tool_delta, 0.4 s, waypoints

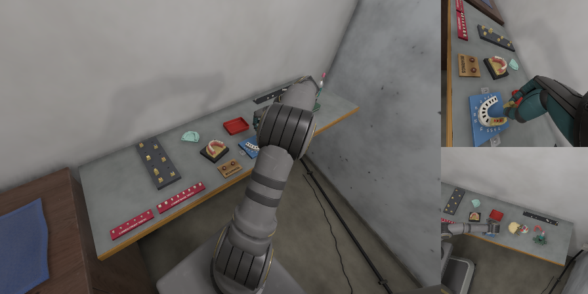R 148 507 553, -2 100 0, -94 -2 35, 4, tips 13 27 104, 13 49 106, 6 38 52. Base. Head -39 48. Camera 608, 0 74 67, 100 0 0

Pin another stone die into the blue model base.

R500482545500500489496t501509497i501492497m500500500 B500500500
